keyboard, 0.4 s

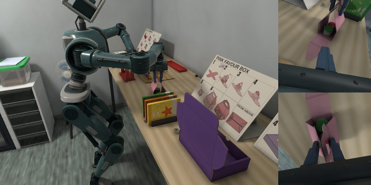R 99 480 1087, 0 100 -1, 99 0 13, 29. L 31 499 1252, 43 50 -75, -87 1 -49, 0. Base. Camera 588, -2 46 89, 100 4 0

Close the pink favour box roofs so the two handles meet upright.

R> x19
